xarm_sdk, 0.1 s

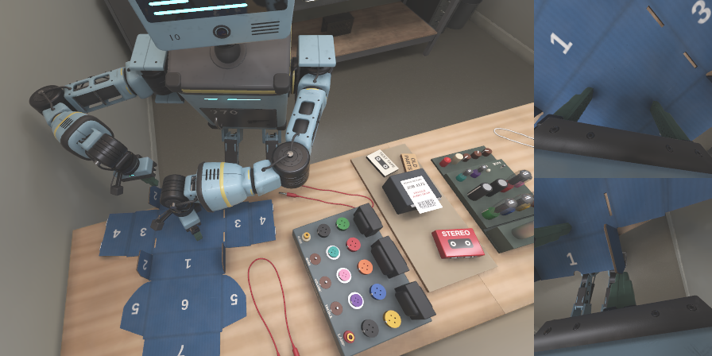R 350 -277 64, -9 15 -98, 12 -98 -16, 0. L 475 -135 16, 6 -8 -99, -79 -61 0, 100. Base. Camera 744 156 795, -50 -6 -86, -6 100 -3
right.set_servo_cartesian([350.3, -277.3, 63.6, -170.5, 3.9, 7.8])
right.set_gripper_position(0)
left.set_servo_cartesian([474.8, -135.1, 15.6, -180.0, -6.0, -52.4])
left.set_gripper_position(770)
base.move(0.0, 0.0, 0.0)

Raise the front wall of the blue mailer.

right.set_servo_cartesian([375.3, -275.0, 81.6, -170.4, 3.6, 7.7])
right.set_gripper_position(2)
left.set_servo_cartesian([474.8, -135.1, 0.6, -180.1, -5.7, -52.4])
base.move(0.0, 0.1, 0.0)
